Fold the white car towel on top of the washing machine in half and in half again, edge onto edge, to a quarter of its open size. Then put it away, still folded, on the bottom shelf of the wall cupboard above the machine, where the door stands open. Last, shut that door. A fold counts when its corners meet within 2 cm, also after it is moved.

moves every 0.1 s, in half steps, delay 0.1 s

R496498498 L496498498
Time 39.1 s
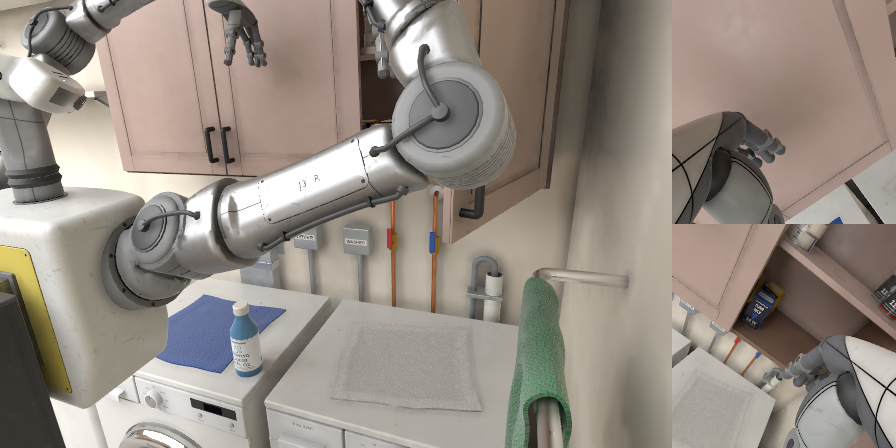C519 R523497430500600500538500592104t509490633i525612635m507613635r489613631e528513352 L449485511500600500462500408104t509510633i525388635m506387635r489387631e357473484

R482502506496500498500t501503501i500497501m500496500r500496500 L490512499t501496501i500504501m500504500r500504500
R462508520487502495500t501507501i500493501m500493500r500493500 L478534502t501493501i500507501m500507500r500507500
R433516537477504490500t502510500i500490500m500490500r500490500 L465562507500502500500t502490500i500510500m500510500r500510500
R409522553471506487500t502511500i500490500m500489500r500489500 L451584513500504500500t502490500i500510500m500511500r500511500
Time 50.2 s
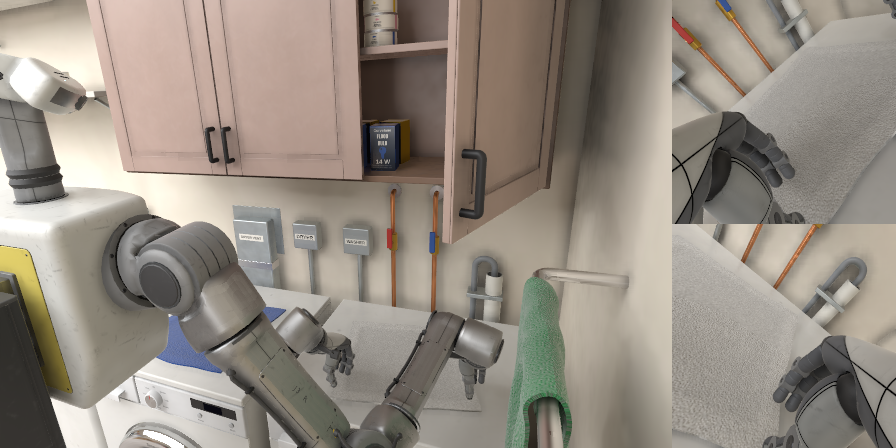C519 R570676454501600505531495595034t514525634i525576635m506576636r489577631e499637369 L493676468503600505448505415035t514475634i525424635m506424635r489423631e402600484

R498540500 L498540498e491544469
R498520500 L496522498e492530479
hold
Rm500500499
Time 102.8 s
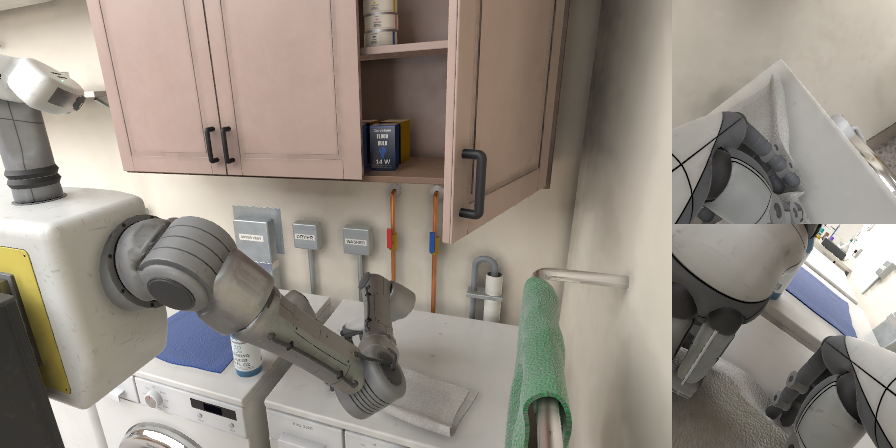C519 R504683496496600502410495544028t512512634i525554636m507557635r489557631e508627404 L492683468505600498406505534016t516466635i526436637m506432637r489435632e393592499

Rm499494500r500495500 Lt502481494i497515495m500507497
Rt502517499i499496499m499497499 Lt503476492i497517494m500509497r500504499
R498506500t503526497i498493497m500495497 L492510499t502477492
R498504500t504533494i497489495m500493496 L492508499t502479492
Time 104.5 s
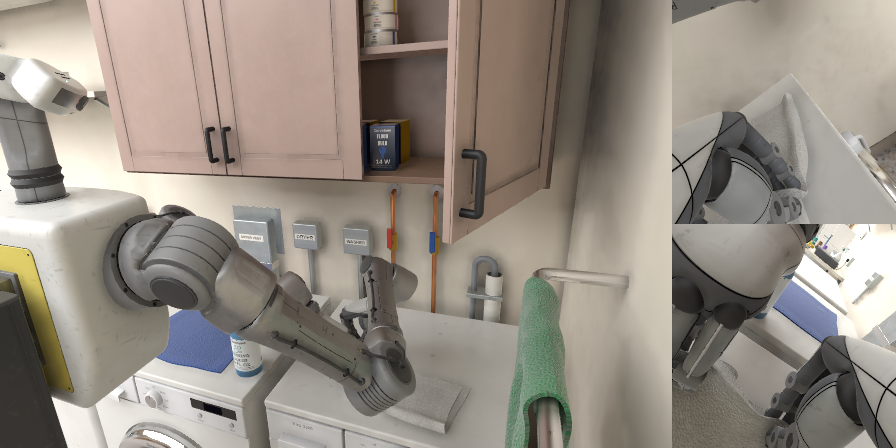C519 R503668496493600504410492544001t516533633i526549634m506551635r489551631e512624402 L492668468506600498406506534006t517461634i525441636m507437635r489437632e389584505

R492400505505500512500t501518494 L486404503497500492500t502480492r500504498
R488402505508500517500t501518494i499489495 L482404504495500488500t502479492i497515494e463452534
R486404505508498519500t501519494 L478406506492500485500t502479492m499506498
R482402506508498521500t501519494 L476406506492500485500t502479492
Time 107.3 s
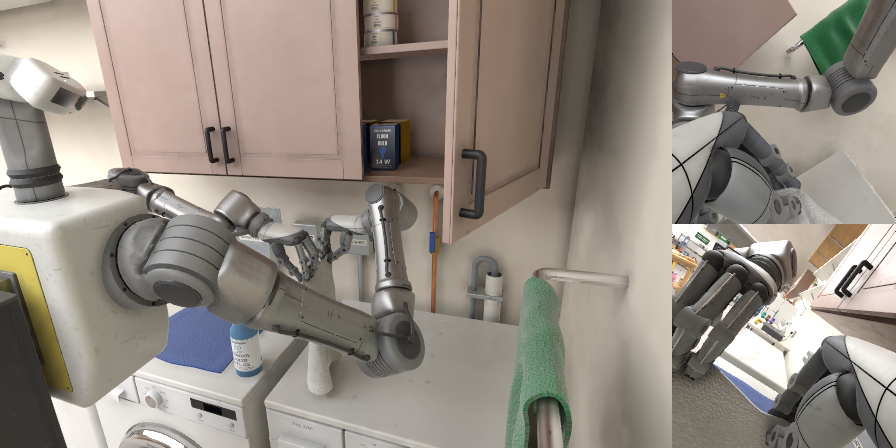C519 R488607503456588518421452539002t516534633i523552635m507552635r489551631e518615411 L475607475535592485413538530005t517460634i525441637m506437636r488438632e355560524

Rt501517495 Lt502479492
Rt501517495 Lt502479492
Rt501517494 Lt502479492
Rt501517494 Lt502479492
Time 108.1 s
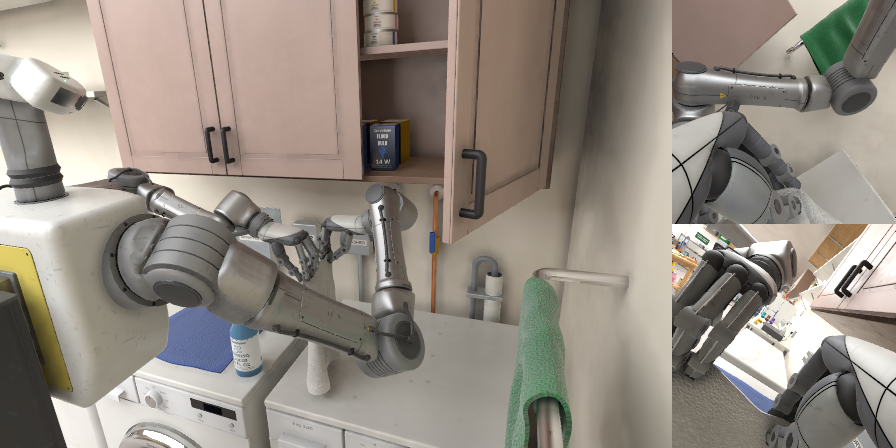C519 R488607503456588518421452539002t516534633i523552635m507552635r489551631e518615411 L475607475535592485413538530005t517460634i525441637m506437636r488438632e355560524

Rt501517495 Lt502479492
Rt501517494 Lt502479492
Rt501517494 Lt502479492
Rt501517494 Lt502479492
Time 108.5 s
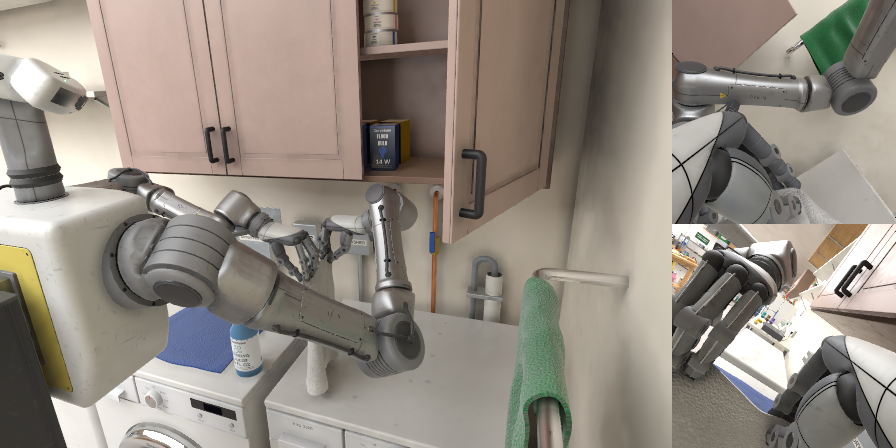C519 R488607503456588518421452539002t516534633i523552635m507552635r489551631e518615411 L475607475535592485413538530005t517460634i525441637m506437636r488438632e355560524

Rt501517495 Lt502479492
Rt501517495 Lt502479492
Rt501517495 Lt502479492
Rt501517494 Lt502479492
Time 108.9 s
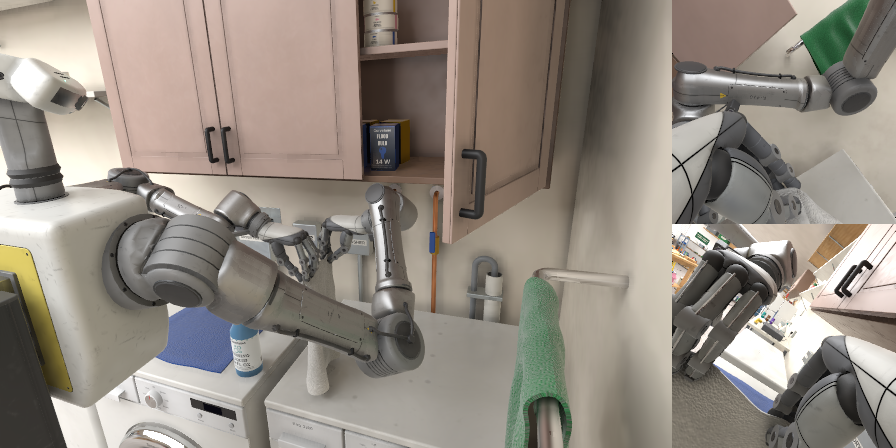C519 R488607503456588518421452539002t516534633i523552635m507552635r489551631e518615411 L475607475535592485413538530005t517460634i525441637m506437636r488438632e355560524

Rt501517494 Lt502479492
Rt501517494 Lt502479492
Rt501517495 Lt502479492
Rt501517495 Lt502479492
Rt501517495 Lt502479492
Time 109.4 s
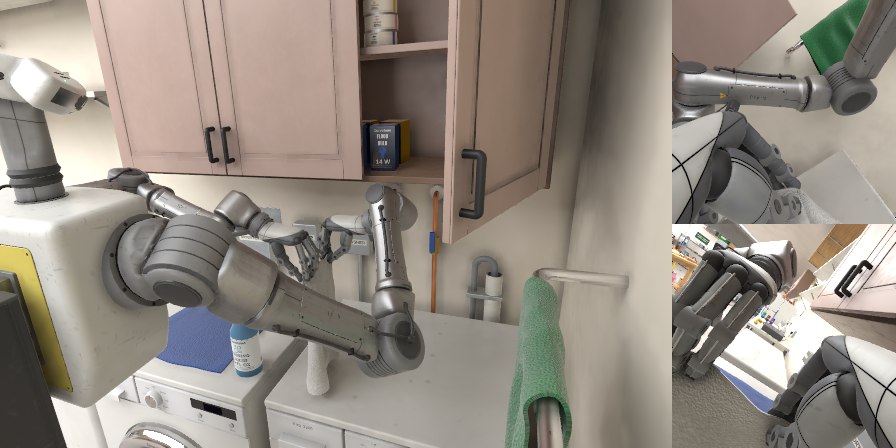C519 R488607503456588518421452539002t516534633i523552635m507552635r489551631e518615411 L475607475535592485413538530005t517460634i525441637m506437636r488438632e355560524

Rt501517494 Lt502479492
Rt501517494 Lt502479492
Rt501517494 Lt502479492
Rt501517494 Lt502479492
R500498498t501517495 L500498496500500498500t502479492
R517498488502510502500t501517495 L517498490499500494500t502479492
R538500478505520506500t501517495 L536500482497500492500t502479492
R559502468507530507500t501517494 L556500473495500488500t502479492
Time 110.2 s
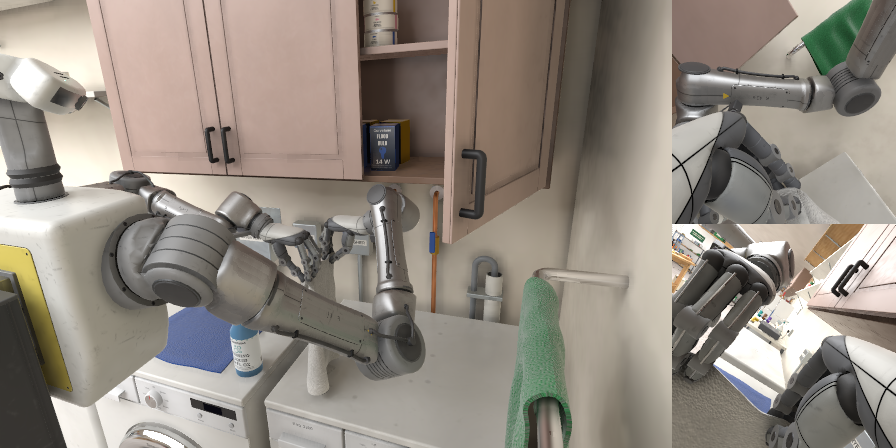C519 R490607502456587521424451542002t516534633i523552635m507552636r489551631e518615410 L478607474537592485414540530005t517460634i525441637m506437636r488438631e356562523

R571502463509534509500t501517494 L567500467494500484500t502479492
R573502461509536511500t501517494 L571502467494500484500t502480492
R571502461507538511500t501517495 L569502469494500482500t502480492
R571502461507538509500t501517495 L570502471494498482500t502480492
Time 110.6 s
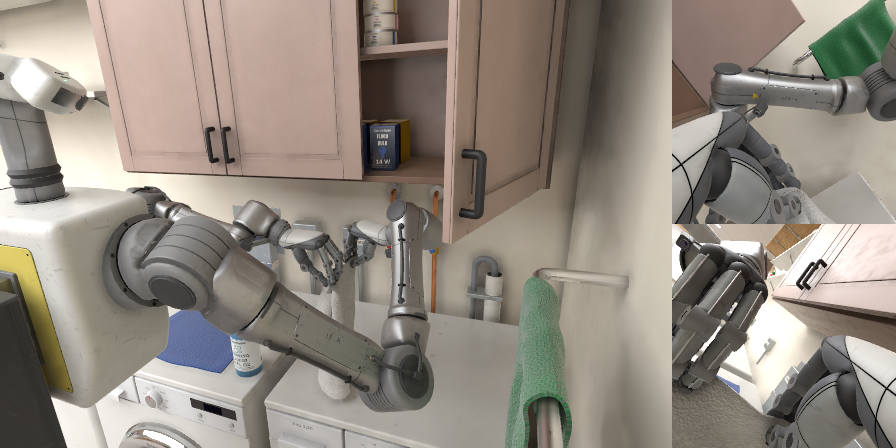C519 R505607496457582537439443556001t516534633i523551635m507552636r489551631e518620395 L492608468545587481418549529005t517460634i525440637m506437636r488439631e366573519

R571502461509538509500t501517495 L569502469492498483500t502480492
R573502461509536507500t501517494e477524450 L573502467492498483500t502480492
R575502461509536507500t501517494e476524456 L575502467494498482500t502480492
R577500460511536505500t501517495 L577502466494498482500t502480493
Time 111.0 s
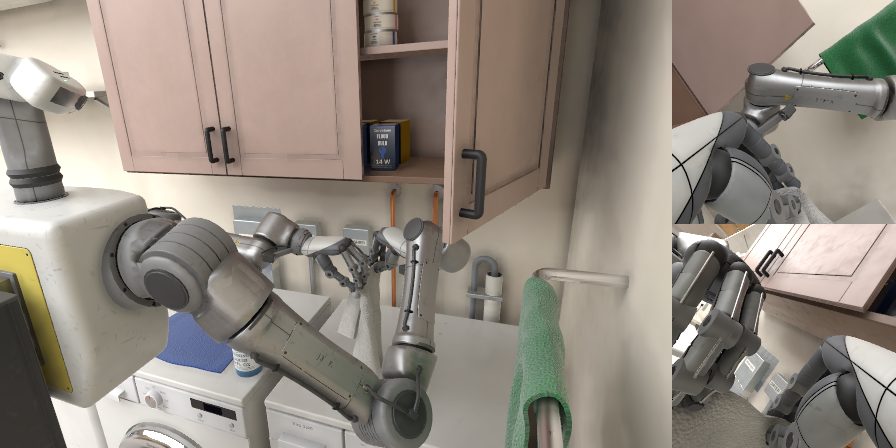C519 R521608488463578552459437566001t516534633i523551635m507552636r489551631e515625381 L508608461554581477424559526005t517459634i525440637m506437636r488439631e377586511

R577502460511534505500t501517495 L577502466494498482500t502480493
R575502461510534503500t501517495 L579504466494500482500t502480493
R575502461510534503500t501517495 L579504466494498482500t502480492m500507497
R575500461510534503500t501517495 L577502466494498480500t502480492
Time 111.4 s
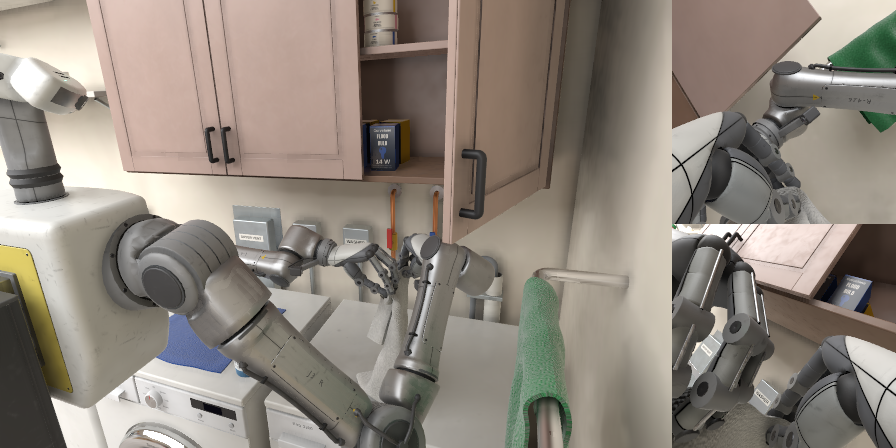C519 R538609481475572565479431569001t516534633i523551635m507552636r489551631e510628372 L525609455563573473431568524005t517459634i525440637m506437636r488439631e390594499

R573500463510534503500t501517495 L573502467494498482500t502480492
R559500470508528503500t501517495 L562502472494498484500t502481492r500503499
R544500478506520501500t501517495 L546500479495498488500t502481492i497518493
R521498488502512500500t501517495 L523498488t502481492
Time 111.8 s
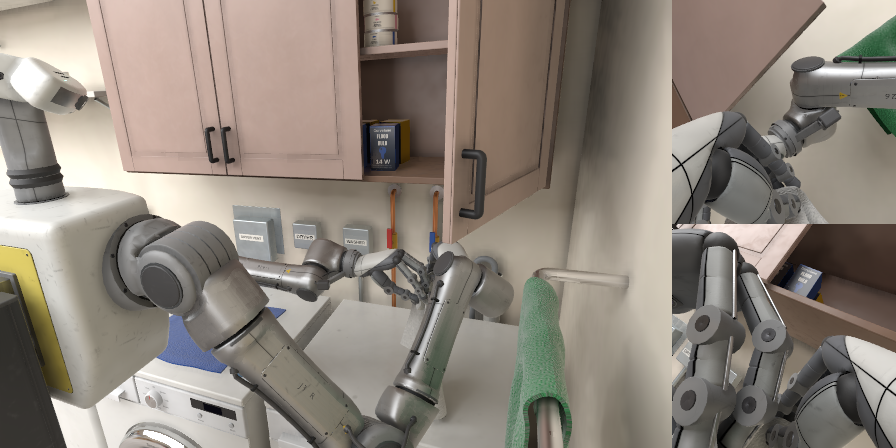C519 R553609474488567573495426567001t516535633i523551635m507552636r489551631e506631367 L540610449570565471438576520005t517459633i525440637m507436636r488438631e402599486

R504498498t501517495 Lt502481493
Rt501517495 Lt502481493
R494496501502500500500t501517495 Lt502481493
Rt501517495 Lt502480493
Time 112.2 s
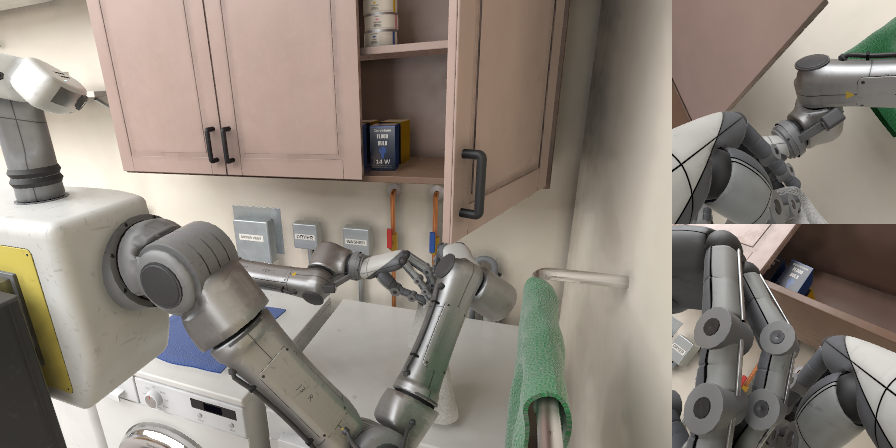C519 R555609474491567574497426567001t516535633i523552635m507552636r489551631e505632366 L542610448571564470439577519005t517459633i525440637m507437636r488438632e405600482

R498498498t501517495 Lt502480493
Rt501517495 Lt502480492
Rt501517495 Lt502481492
Rt501517494 Lt502481492
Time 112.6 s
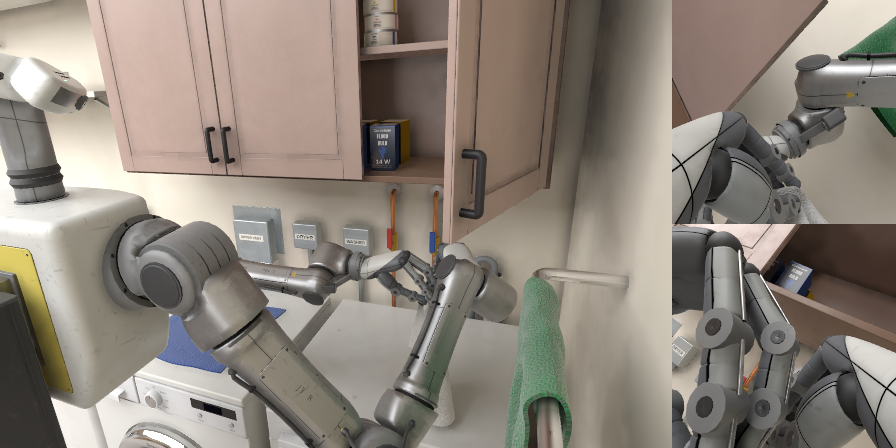C519 R555609473490566574497425567001t516535633i523552635m507552636r489551631e505632366 L542610448571564471439577519005t517458633i525440637m507436636r488438632e405600482

Rt501517494 Lt502481492
Rt501517494 Lt502480493
Rt501517495 Lt502480493
Rt501517495 Lt502480493
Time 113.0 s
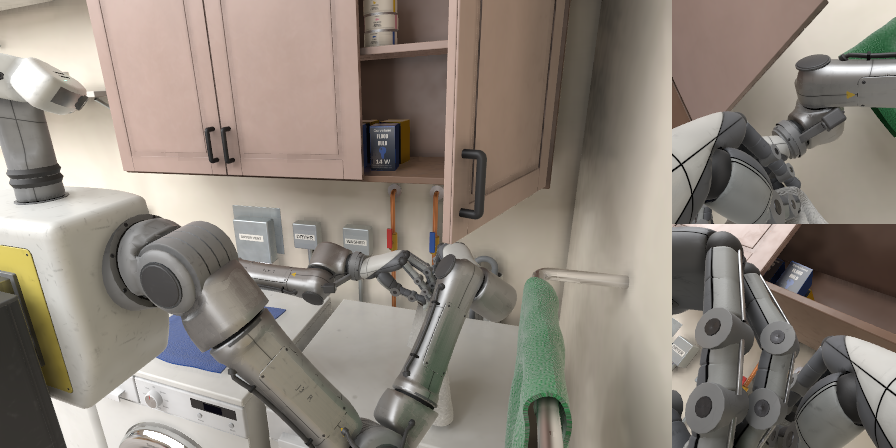C519 R555609474490566574497425567001t516535633i523551635m507552636r489551631e505632366 L542610448571564471439577519005t517459633i525440637m507437636r488438632e405600482

Rt501517495 Lt502480492
Rt501517495 Lt502480492
Rt501517495 Lt502480492
Rt501517495 Lt502480492
